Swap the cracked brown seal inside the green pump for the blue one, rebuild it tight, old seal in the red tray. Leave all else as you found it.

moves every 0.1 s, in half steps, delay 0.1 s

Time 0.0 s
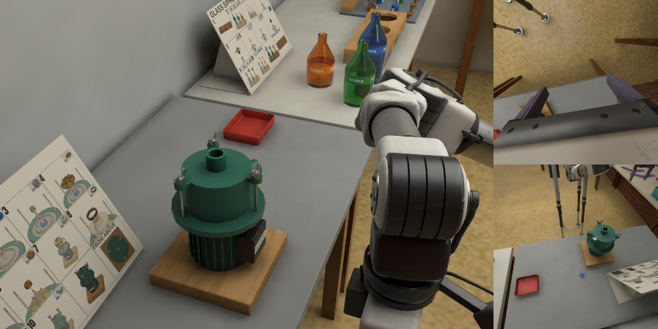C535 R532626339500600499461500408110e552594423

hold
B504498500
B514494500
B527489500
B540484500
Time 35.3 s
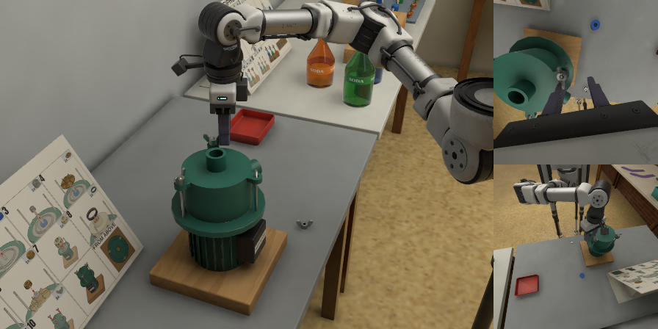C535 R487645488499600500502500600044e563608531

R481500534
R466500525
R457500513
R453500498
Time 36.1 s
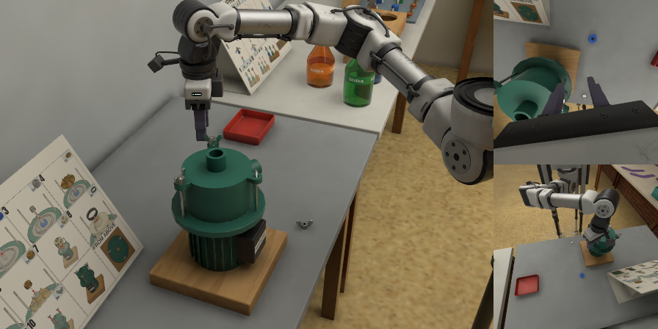C535 R475645490500600500502500600043e555608527

R521500464
R534500472
R543498487
R547498502
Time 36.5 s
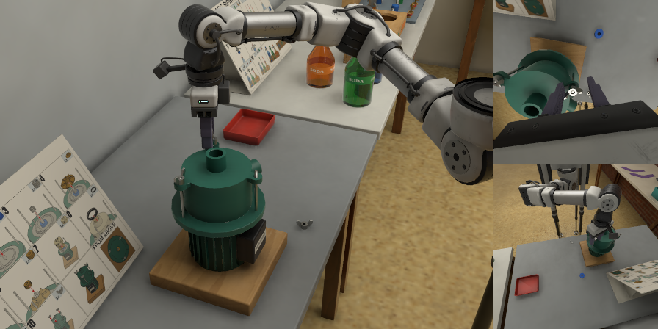C535 R479645484499600501502499600044e555607527

R540498517
R530500530
R515500536
R498500537
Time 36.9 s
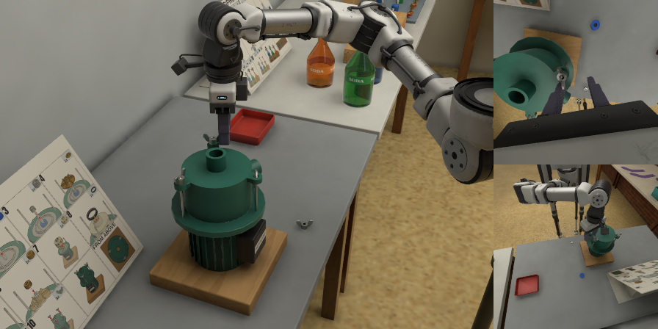C535 R487645488499600500502500600044e563607531

R480500533e502484496
R465502526e490476487
R457500513
R453500498
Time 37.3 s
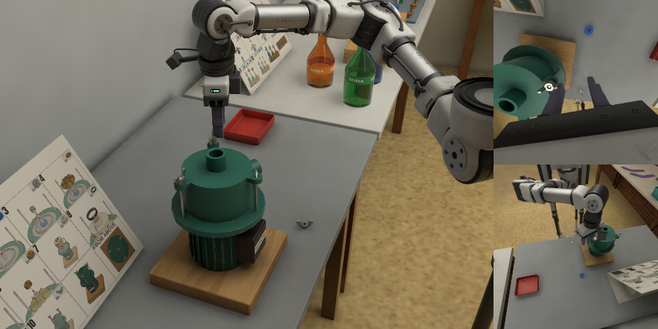C535 R482645494500600500502500600044e564605531

R458500484
R470500473
R486500465
R503500460
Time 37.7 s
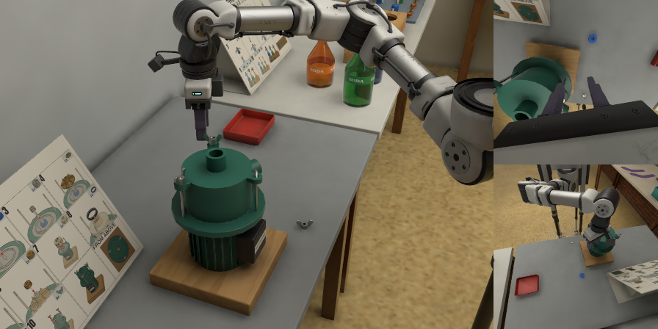C535 R475645490500600500502500600043e556605527

R519500466
R534498472
R546498491500506500500
R551500514500514500500
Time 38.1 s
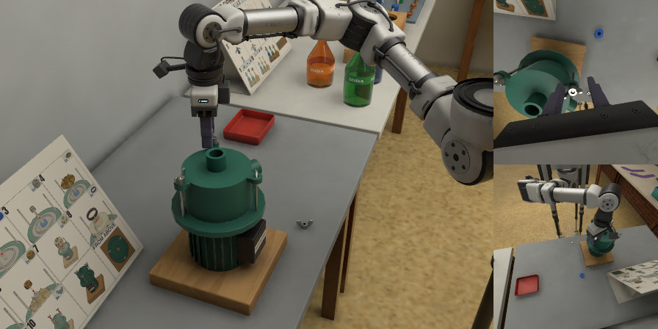C535 R480645484499600501502499600044e557603526

R530502513500520500500
R488502487499524498500
R468502471499518498500
R478502481500508500500
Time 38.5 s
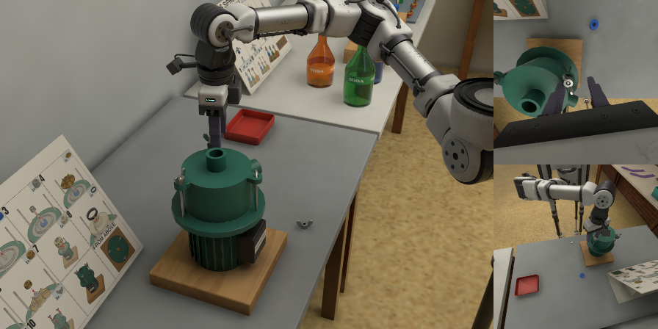C535 R482645484500600501517500599044e561602528

hold
hold
hold
R500500500500500500460
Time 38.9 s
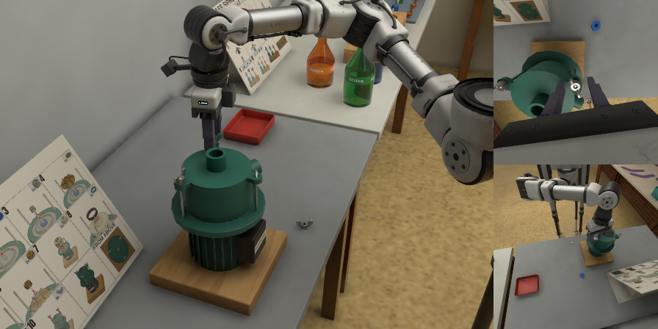C535 R481645482499600501519499598044e558602526

R500500500500500500460
R500500500500500500460
hold
R500500500500500500466
hold
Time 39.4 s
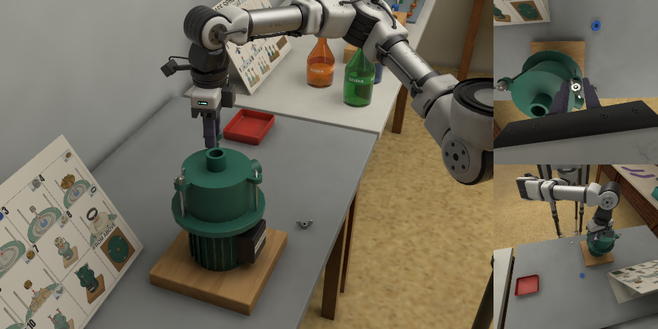C535 R481645482499600501519499598019e558602526

hold
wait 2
R500496500
hold
hold
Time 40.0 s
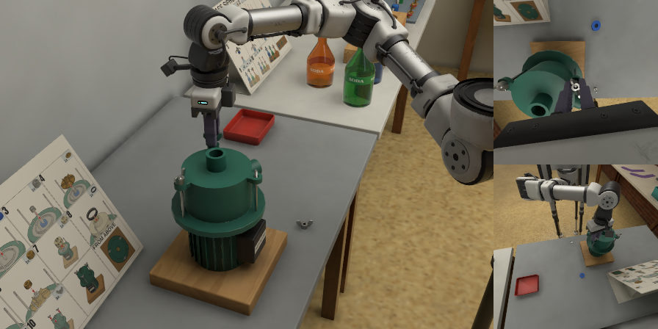C535 R481645482499600501519499598014e558602526

hold
R500482500
R504464502
R521454514
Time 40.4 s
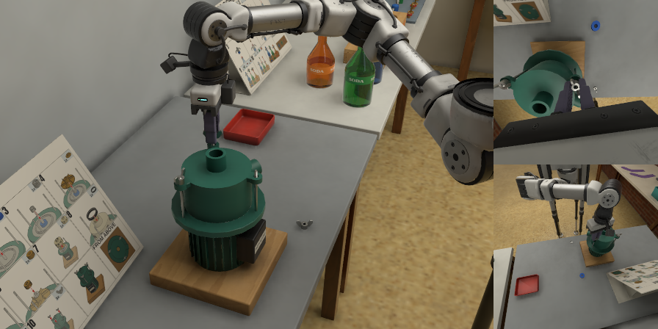C535 R481642482499600501519500598014e558601526

R542458533
R565474549
R581494557
R587506562
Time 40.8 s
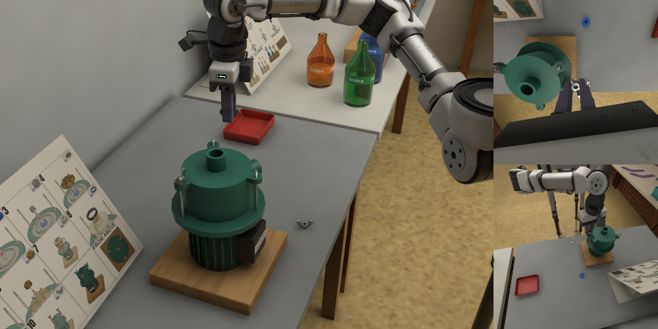C535 R491635490499600501519499598014e567598529

R587510562
R582524559
R575542553e585542526
R560566543
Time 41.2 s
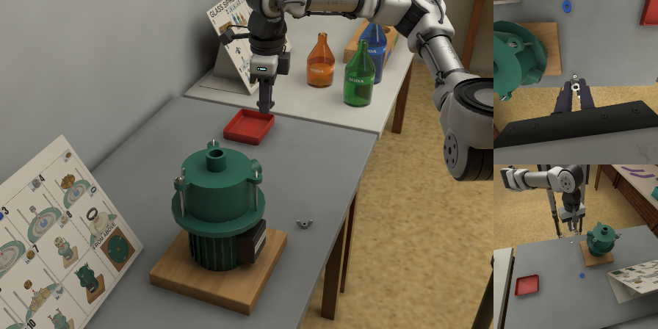C535 R509639503499600501519499598014e588602536

R544584532
R526598518
R512602506
R504604502
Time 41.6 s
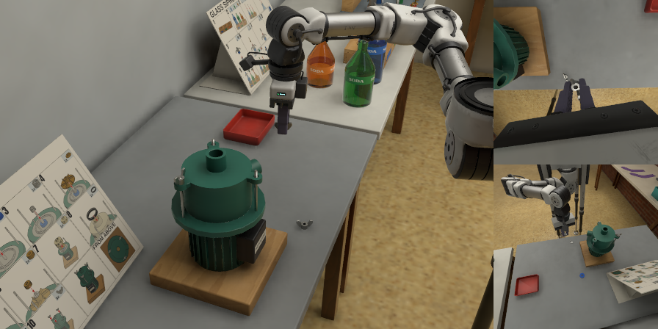C535 R517658509500600501519499598014e600613540

R500606500
R500606497
R500604497
R499604498e504556505
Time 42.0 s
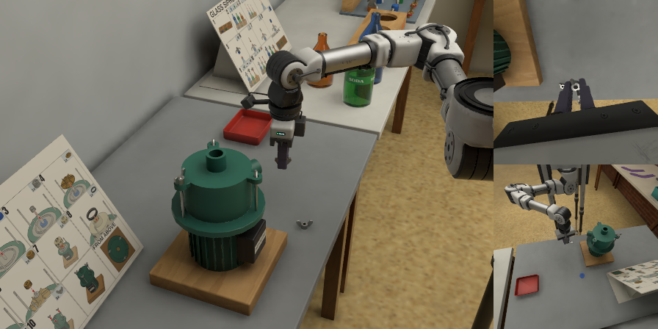C535 R518681509500600501519499598014e601623542

R500602500
R500590500
R500572500
R500550497
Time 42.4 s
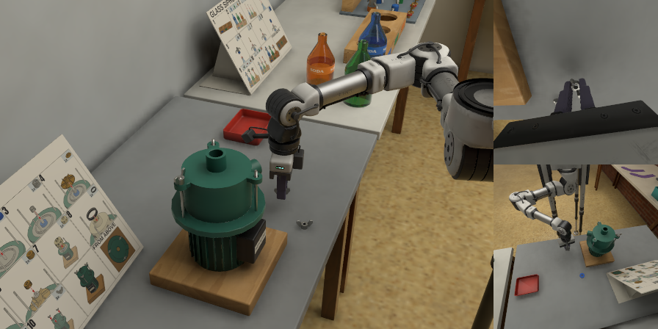C535 R518702509500600501519499598014e601634542

R500532497498500501500
R500522500
R501518502
R500510500
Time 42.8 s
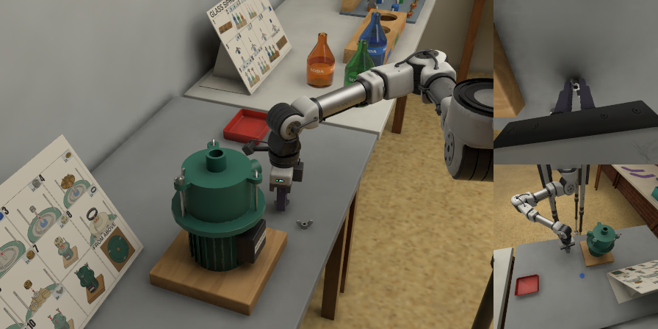C535 R518709509500600500519500598014e601639542

hold
hold
R500502500
R500504500
R500506500
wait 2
R500504500
R500502500500500500532
hold
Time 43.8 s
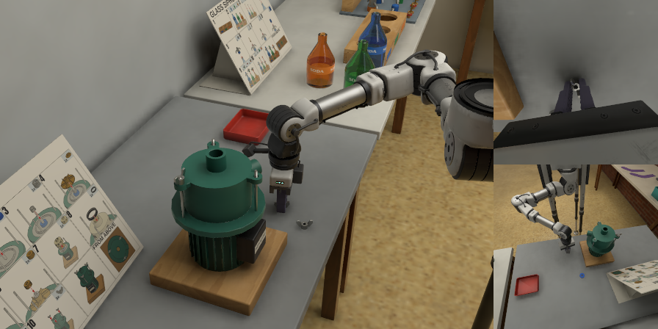C535 R518709509500600500519500598014e601639542

hold
R500500500
hold
hold
